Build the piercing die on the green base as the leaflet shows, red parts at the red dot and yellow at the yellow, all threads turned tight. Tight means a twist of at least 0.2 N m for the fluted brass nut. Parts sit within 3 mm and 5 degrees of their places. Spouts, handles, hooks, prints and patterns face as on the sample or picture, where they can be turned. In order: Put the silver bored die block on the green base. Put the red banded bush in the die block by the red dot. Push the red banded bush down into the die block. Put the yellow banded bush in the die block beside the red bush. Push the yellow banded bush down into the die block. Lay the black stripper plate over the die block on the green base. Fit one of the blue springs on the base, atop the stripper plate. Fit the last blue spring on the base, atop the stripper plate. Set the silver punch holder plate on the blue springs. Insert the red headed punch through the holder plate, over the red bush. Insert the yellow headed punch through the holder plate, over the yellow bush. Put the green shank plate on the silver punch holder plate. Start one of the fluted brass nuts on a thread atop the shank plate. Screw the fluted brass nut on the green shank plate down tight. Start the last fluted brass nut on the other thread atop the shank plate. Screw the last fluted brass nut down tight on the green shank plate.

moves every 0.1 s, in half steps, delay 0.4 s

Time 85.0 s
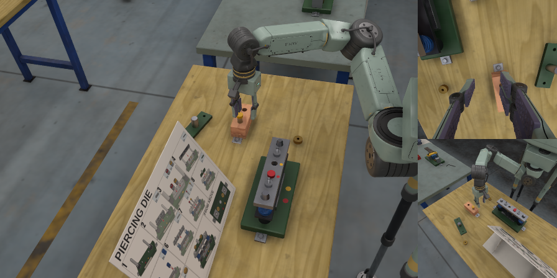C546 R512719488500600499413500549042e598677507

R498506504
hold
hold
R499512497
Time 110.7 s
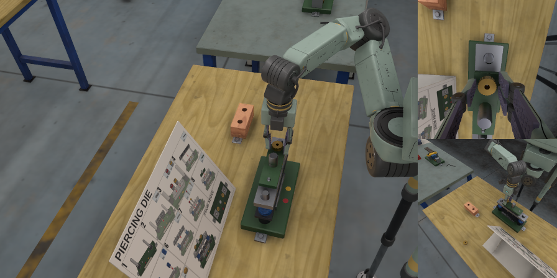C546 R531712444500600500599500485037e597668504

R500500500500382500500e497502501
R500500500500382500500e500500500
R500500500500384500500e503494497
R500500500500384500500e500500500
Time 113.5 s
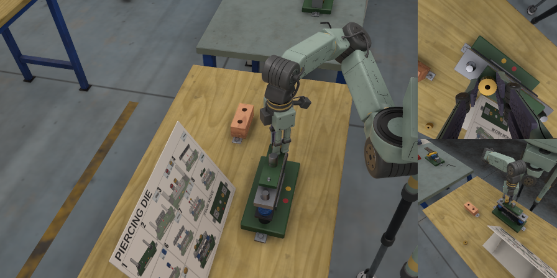C546 R532712444500600500530500405028e590679507

R500500500500608500500e519470487
R500500500500612500500e504492495
R500500500500608500500e497502501
R500500500500610500500e498500499
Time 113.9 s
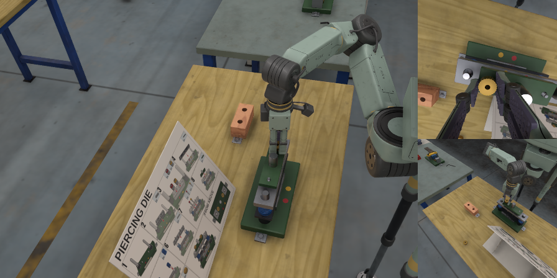C546 R532712444500600500481500402028e596670505

R500500500500610500500e501496498
R500500500500612500500e504492495
R499500502500610500500e501498498
R499500502500608500500e494510504
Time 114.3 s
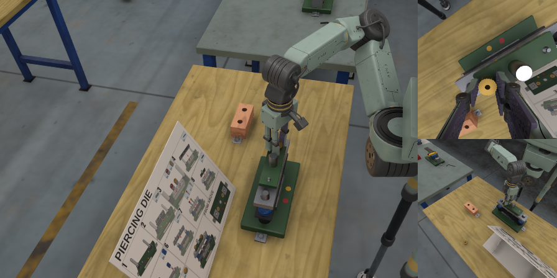C546 R532712444500600500418500443028e599666503

R499500502500608500500e494508504
R499500502500610500500e501496498
R499500502500612500500e503492497
R499500502500608500500e501498498
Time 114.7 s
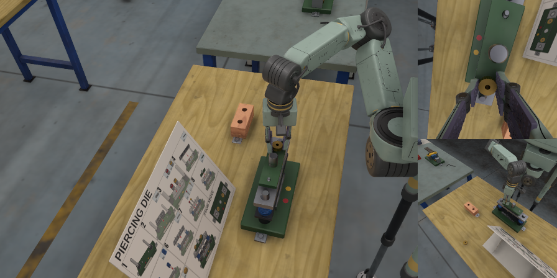C546 R532712444499600500402499518028e600666502

R499500502500610500500e500500500
R500500500500610500500e495506502
R500500500500612500500e497502501
R500500500500612500500e500500500
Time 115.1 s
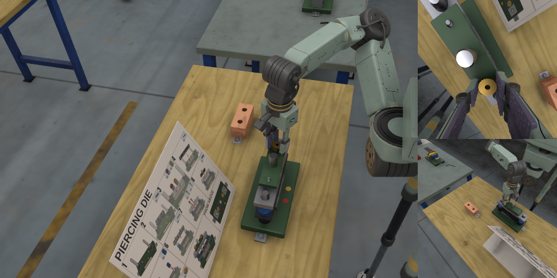C546 R531712444500600500443500582028e599666502

R502500501500612500500e502500501
R502500501500610500500e502500501
R500500500500612500500e503496499
R500500500500610500500e500500500
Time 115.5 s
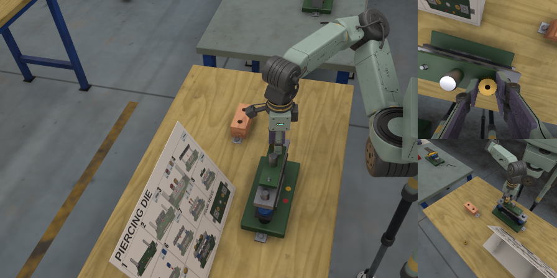C546 R531712444500600500516500599028e599666503

R500500500500612500500e499502502
R500500500500610500500e503498499
R500500500500608500500e512484492
R500500500500604500510e507490494
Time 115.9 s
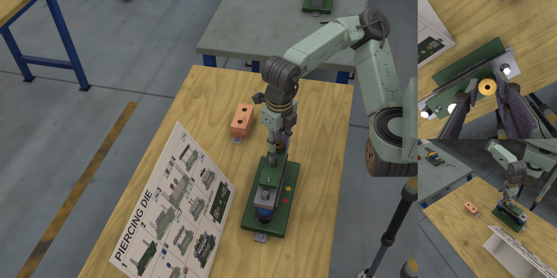C546 R531712444500600501581500558028e599665502

R500500500500566500509e500500500
R500500500500528500500
hold
hold
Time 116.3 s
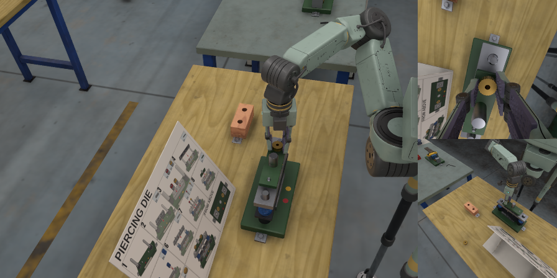C546 R532712444500600500599500483028e600664502

hold
R500500500500454500500
R500500500500408500500e460560526
R498502499500386500500
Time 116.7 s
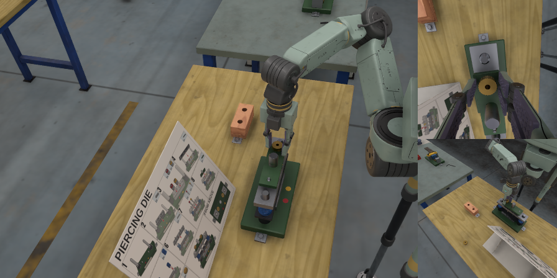C546 R532712444500600500589500455037e600664502

R500502500500382500500e472542514
R500500500500382500500e492512503
R502498501500384500500e501498498
R500500500500386500500e503492497
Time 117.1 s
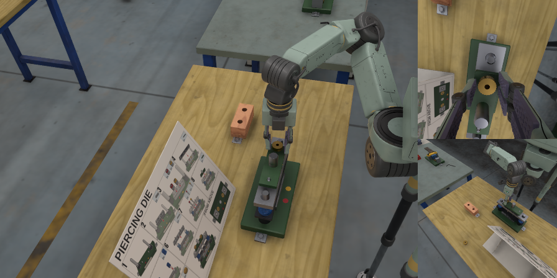C546 R532712444500600500600500494037e596670504

R500500500500382500500e502498501
R500500500500384500500e497504501
R500500500500382500500e499504502
R500500500500382500500e505494498
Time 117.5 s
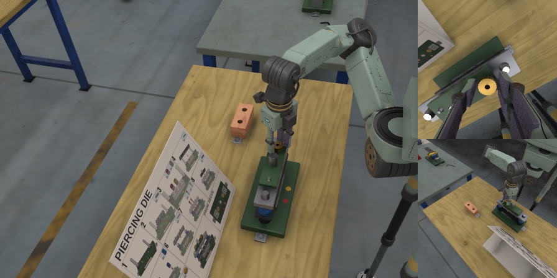C546 R532712444500600500571500570037e593675506

R500500500500384500500e505494498
R500500500500384500500e499504502
R500500500500382500500e497508503
R500500500500386500500e499504502
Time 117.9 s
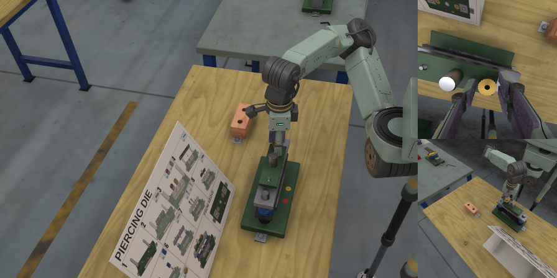C546 R531712444500600500497500600037e593675506

R500500500500386500500e504496500
R500500500500382500500e504496500
R500500500500384500500e499504502
R500500500500384500500e500502500
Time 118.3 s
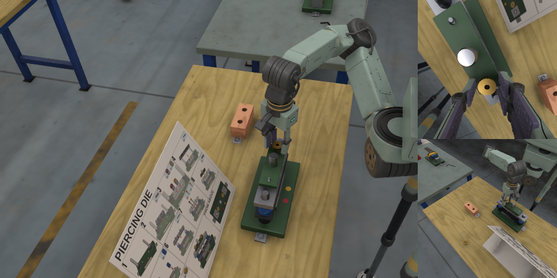C546 R532712444500600500424499565037e593675506

R500500500500384500500e501498498
R500500500500386500500e503496499
R500500500500382500500e500500500
R500500500500382500500e495506502
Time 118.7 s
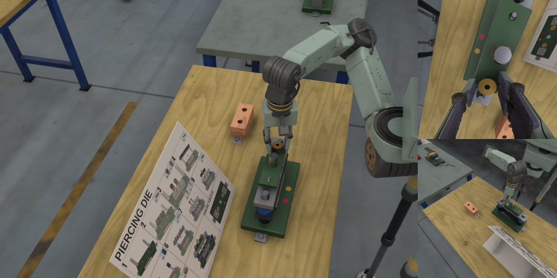C546 R532712444499600500401499488037e593675506

R500500500500382500500e498500499
R500500500500382500500e499496497
R500500500500390500463e503492497
R500500500500420500500e498500499
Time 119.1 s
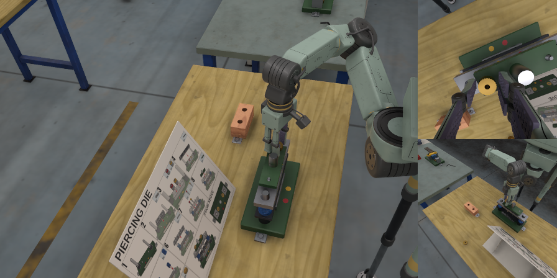C546 R532712444500600500441499419037e593675506

R500500500500452500500
R500500500500480500500
hold
hold
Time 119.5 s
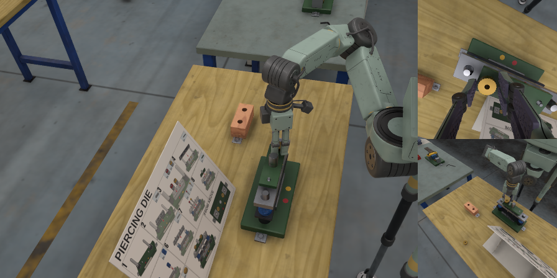C546 R532712444500600499516499401034e593675506

R500500500500500500500
hold
hold
R500500500500544500500e520468489
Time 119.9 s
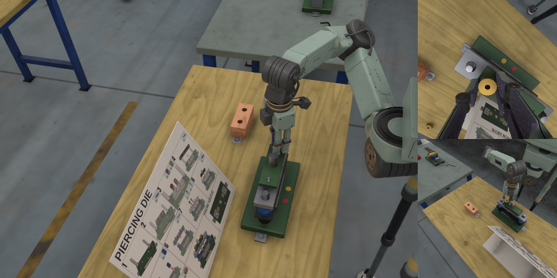C546 R532712444500600500530500405028e592677506

R500500500500586500500
R500500500500608500500
R500500500500610500500e525460483
R500500500500610500500e507488494
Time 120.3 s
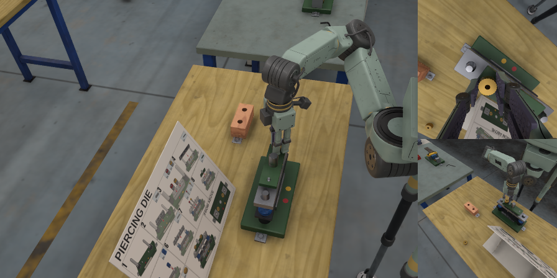C546 R532712444500600500528500404028e592677506

R500500500500608500500e498500499
R500500500500610500500e502494496
R500500500500610500500e498500499
R500500500500610500500e497504501
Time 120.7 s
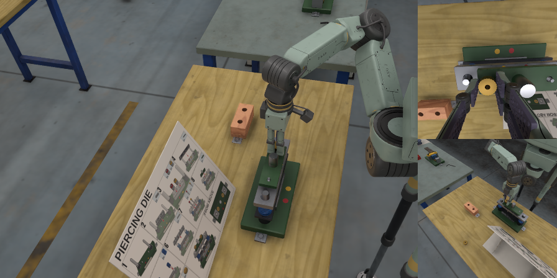C546 R532713444500600500454500411028e599666503

R500500500500608500500e495506502
R499500502500610500500e498500499
R499500502500612500500e502494496
R499500502500610500500e503494497
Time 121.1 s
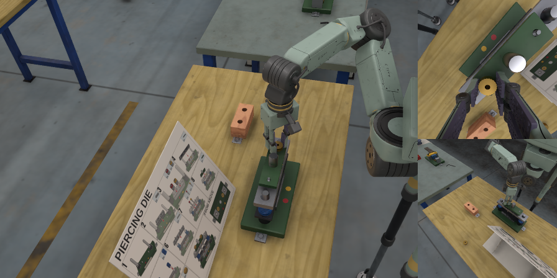C546 R532713444500600500405500469028e599666503

R500500500500610500500e498498499
R500500500500608500500e494508504
R500500500500610500500e494508504
R499500502500610500500e501498498
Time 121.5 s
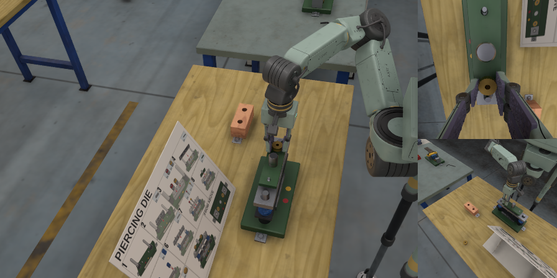C546 R532713444499600500411499546028e599666503

R499500502500612500500e503492497
R499500502500610500500e501498498
R500500500500612500500e500500500
R500500500500610500500e503494497
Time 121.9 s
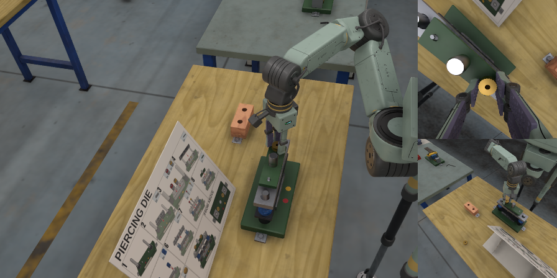C546 R532713444500600500469499595028e599667503

R500500500500610500500e500500500
R500500500500610500500e498506504
R500500500500612500500e496508505
R500500500500610500500e499502502
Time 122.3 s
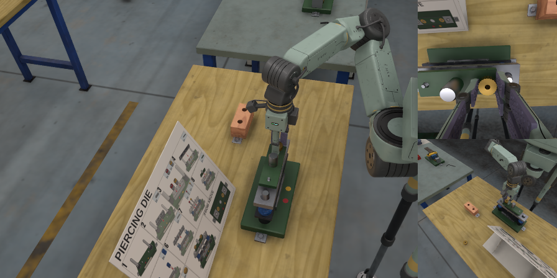C546 R531713444500600501545499589028e599666502

R500500500500612500500e509488495
R500500500500610500500e515480491
R500500500500604500510e516478489
R500500500500566500509
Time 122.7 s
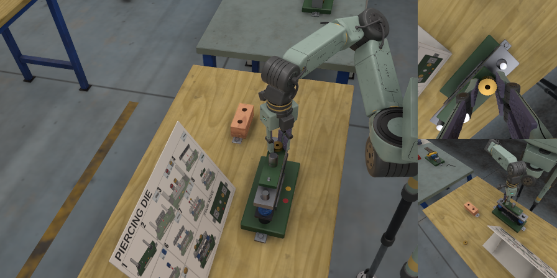C546 R531713444500600500595500532028e598666503

hold
R500500500500504500500
hold
hold
